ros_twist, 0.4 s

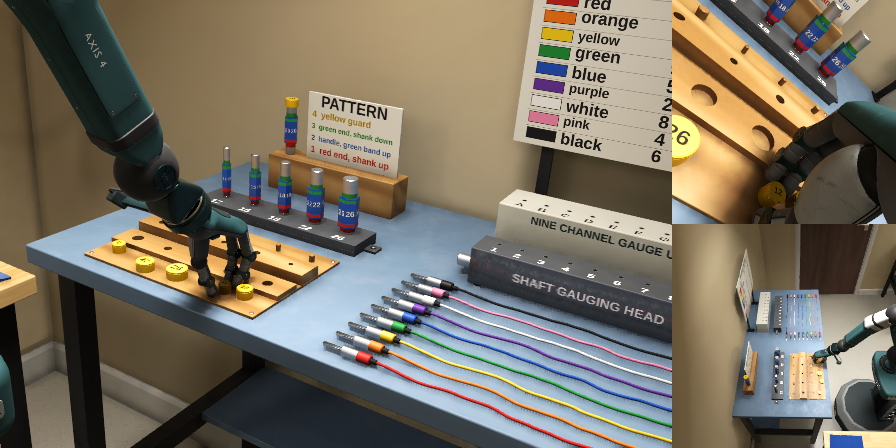R 494 -53 16, 7 -2 -100, 99 -14 7, 21, tips 15 29 124, 24 65 125, 6 65 125. Base. Camera -227 -685 505, 79 49 -38, 55 -84 5

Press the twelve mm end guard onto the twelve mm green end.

twist: {linear: {x: 0.000, y: 0.000, z: 0.000}, angular: {x: 0.00, y: 0.00, z: 0.00}}
gripper: {position: 0.007}
thumb: {thumb_x: 0.000, thumb_y: 0.006, thumb_z: 0.000}
index: {index_x: 0.000, index_y: -0.015, index_z: 0.000}
middle: {middle_x: 0.000, middle_y: -0.016, middle_z: 0.000}
cmd_vel: {linear: {x: 0.000, y: 0.000}, angular: {z: 0.000}}
